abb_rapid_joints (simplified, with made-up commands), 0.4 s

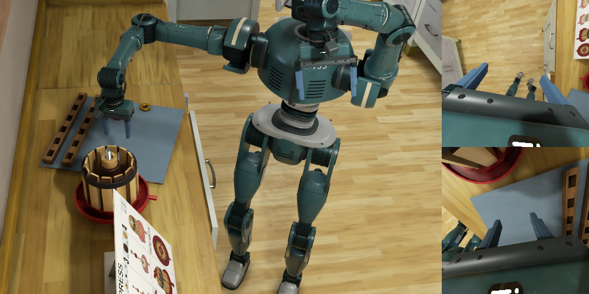R joints 84 86 -84 97 -88 90 1, 388 -491 1067, -1 5 -100, 16 -99 -5, 60. L joints 153 3 -128 53 -46 111 -138, 459 126 1473, 18 29 -94, 20 -95 -26, 110. Torso joints 502. Base. Camera 1561 210 2239, -71 -22 -67, -35 93 7
T_ROB_R: MoveAbsJ [83.8,86.1,-84.0,96.7,-87.6,89.7,1.4], v10, fine, tool0;
T_ROB_R: g_MoveTo 60.2;
T_ROB_L: MoveAbsJ [153.0,3.4,-128.2,53.2,-46.0,111.3,-138.5], v10, fine, tool0;
T_ROB_L: g_MoveTo 110.0;
Set_torso [502.4];
Set_base [0.0,0.0,0.0];

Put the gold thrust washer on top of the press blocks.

T_ROB_R: MoveAbsJ [83.9,85.9,-84.0,96.5,-87.6,89.8,1.4], v40, fine, tool0;
T_ROB_L: MoveAbsJ [152.9,3.4,-128.2,53.1,-46.1,111.3,-138.5], v100, fine, tool0;
Set_base [26.2,22.7,-4.2];
